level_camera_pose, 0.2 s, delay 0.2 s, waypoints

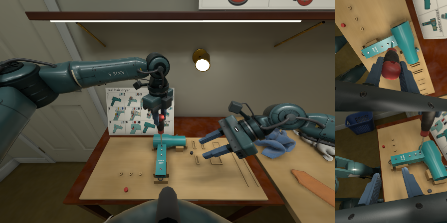R 120 311 210, -77 64 1, 1 0 100, 42. L -31 301 334, 0 100 -1, 62 1 79, 31. Base. Head 0 38. Camera 1289, 0 61 79, 100 0 0
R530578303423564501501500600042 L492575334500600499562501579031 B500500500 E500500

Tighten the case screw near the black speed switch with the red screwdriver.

R530577303423564500500500600042 L492576334500600499565501576000
